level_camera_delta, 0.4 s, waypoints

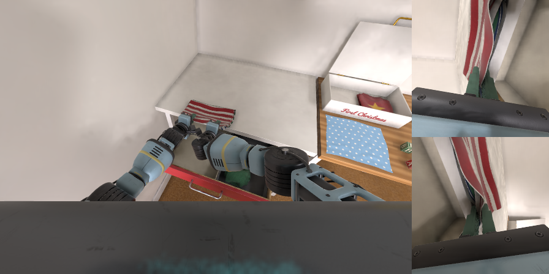R 59 600 499, 35 34 87, 13 -94 32, 8. L -63 599 543, 35 34 87, -13 94 -31, 7. Base. Head 0 55. Camera 737, 0 82 57, 100 0 0

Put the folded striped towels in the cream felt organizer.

R478529449472500511499 L480530450472500511493 B500500500 E500499
